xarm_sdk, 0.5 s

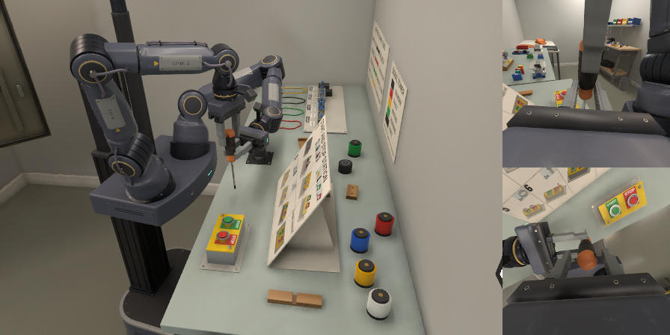R 352 -119 275, -1 0 -100, -25 -97 0, 56. L 354 -113 219, -25 -97 -8, -97 25 0, 28. Base. Camera 757 -1015 769, -31 80 -52, 94 33 -4
right.set_servo_cartesian([351.5, -119.3, 275.3, 180.0, 0.3, -14.3])
right.set_gripper_position(433)
left.set_servo_cartesian([354.2, -112.6, 218.9, -178.5, -85.4, -105.7])
left.set_gripper_position(217)
base.move(0.0, 0.0, 0.0)

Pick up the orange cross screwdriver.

right.set_servo_cartesian([351.9, -119.6, 247.3, 180.0, 0.3, -14.3])
left.set_servo_cartesian([354.2, -112.6, 219.0, -178.3, -85.4, -105.9])
left.set_gripper_position(0)
